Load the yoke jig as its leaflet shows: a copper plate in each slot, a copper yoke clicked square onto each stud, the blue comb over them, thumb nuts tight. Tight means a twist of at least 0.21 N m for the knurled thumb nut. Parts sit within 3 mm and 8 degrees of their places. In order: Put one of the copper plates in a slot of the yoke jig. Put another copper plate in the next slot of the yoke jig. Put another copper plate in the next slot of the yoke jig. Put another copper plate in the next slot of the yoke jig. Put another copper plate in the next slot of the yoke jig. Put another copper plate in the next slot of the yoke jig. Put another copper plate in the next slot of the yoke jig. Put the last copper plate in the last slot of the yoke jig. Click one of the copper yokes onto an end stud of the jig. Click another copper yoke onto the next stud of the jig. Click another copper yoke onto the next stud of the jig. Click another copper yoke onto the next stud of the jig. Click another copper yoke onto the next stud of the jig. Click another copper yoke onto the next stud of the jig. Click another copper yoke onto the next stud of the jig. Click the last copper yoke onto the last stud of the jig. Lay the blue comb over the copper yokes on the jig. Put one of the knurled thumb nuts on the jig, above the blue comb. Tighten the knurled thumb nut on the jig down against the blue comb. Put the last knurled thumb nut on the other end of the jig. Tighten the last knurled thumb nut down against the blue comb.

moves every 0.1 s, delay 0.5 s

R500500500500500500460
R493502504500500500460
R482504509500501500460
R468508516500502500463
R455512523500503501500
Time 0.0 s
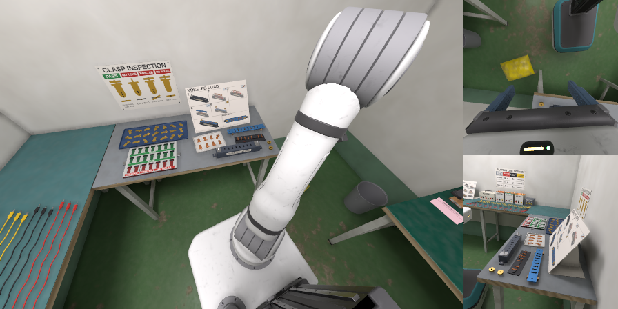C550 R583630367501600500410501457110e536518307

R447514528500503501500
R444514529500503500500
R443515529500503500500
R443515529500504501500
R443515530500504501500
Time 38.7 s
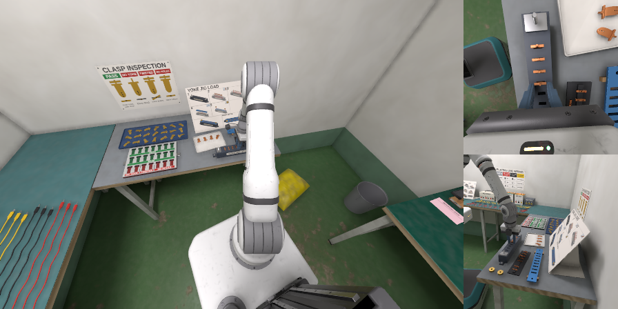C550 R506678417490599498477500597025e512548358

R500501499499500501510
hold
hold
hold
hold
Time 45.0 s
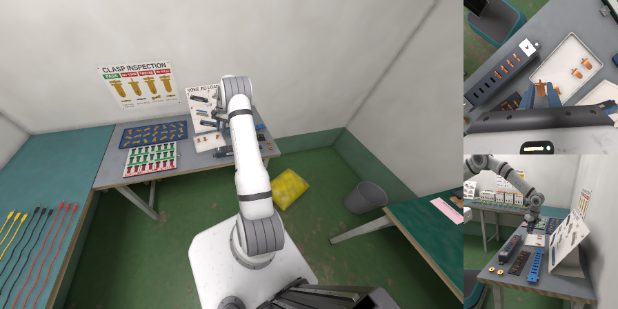C550 R482663433485595474413500549024e503563367

R528499482490527517500
R526505484492525516500
R522511486494522514500
R513519491497513509500
R505522497
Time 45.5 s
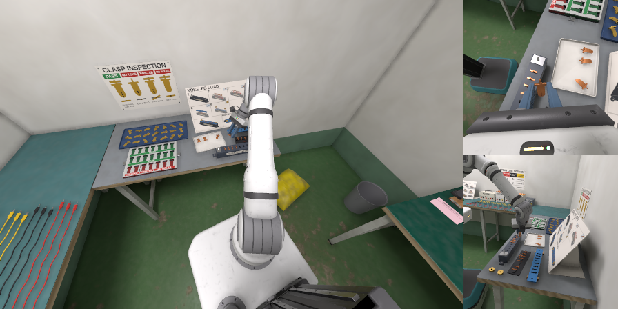C550 R498662423446578468449500586024e523561367

R500516500
hold
hold
hold
R500506500
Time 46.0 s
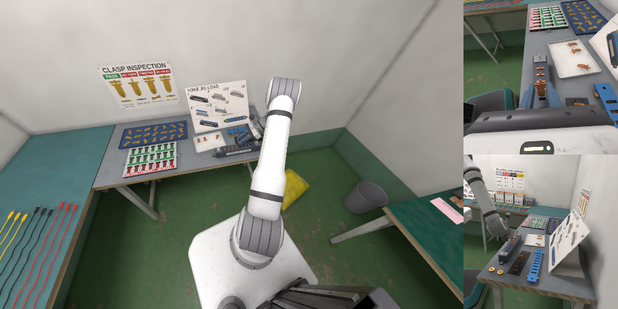C550 R507669417423562482477500597024e536564366

R501511499500500499500
R505510500501500496500
R508506502502500491500
R509504502503500488496
R508504502504500485508
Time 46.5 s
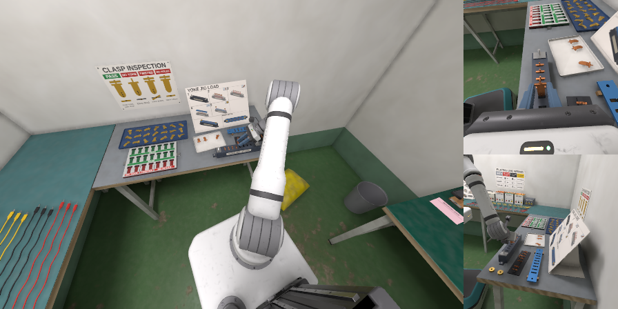C550 R507671417424562482477500597024e536566367

R506503501504500483500
R503502500504500481500
R502502500505500480500
R502503500505500480500
R502503500504500481500
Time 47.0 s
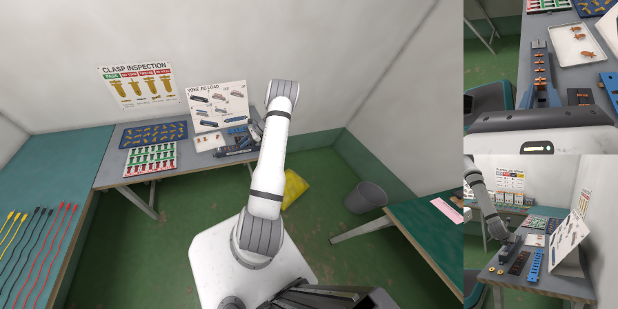C550 R510675417435574485477500597025e534563366

R502503499504500481500
R502503499504500480500
R502503499504500480500
R502503499503500481500
R501503499503500484500
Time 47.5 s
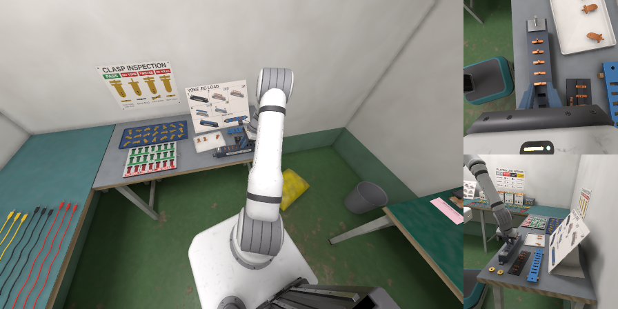C550 R511676418464593492478500597025e525553361

R501502499502499490500
hold
hold
hold
R500500498499500500510
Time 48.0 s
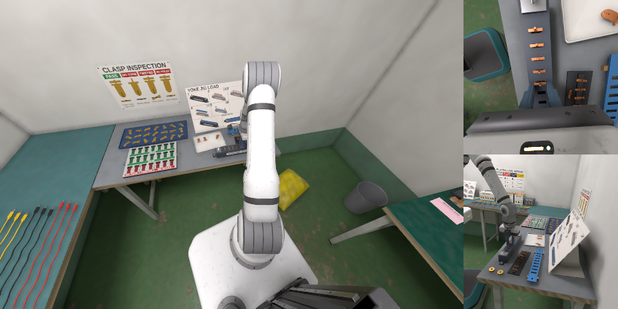C550 R512678418497600500478500598025e514549358

hold
hold
hold
hold
hold
hold
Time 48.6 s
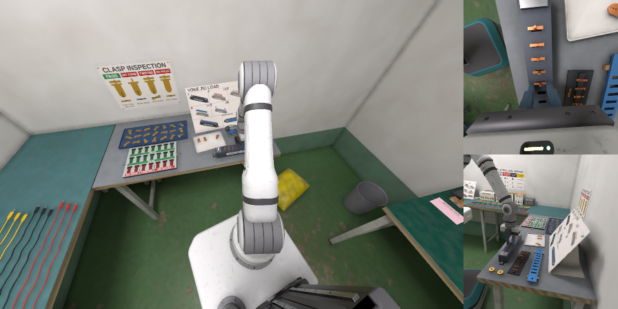C550 R512678418500600500477500597026e513548358

hold
R500488501
R497476502500498500500
R486473506501489499500
R474478510501479498500
R465488514501472497500
R462496516502469497500
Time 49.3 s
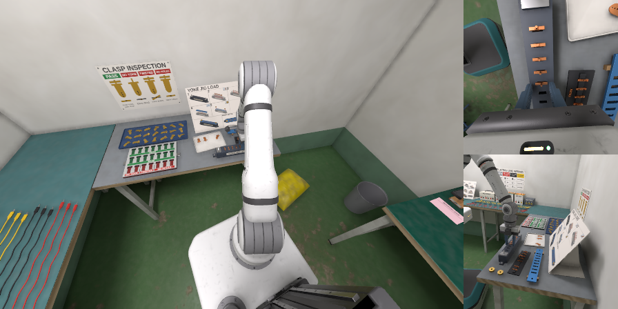C550 R512678418501600500477501597035e513547357

R461500516502468497500
R461500516503468497500
R461500516503467498500
R460500516503467499500
R461500517504468499500
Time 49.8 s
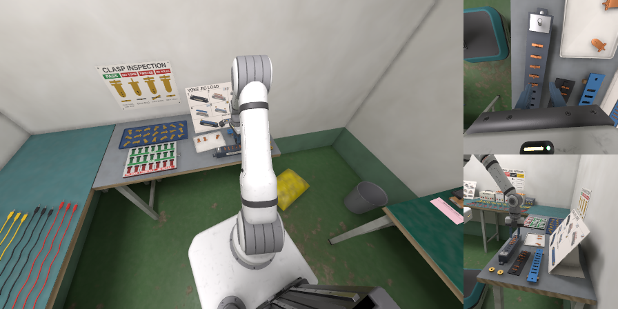C550 R500667423504600502447500585035e505545354

R461500517505468499500
R461500516504468500500
R460500516504468500500
R461501516504468501500
R463504515504469501500
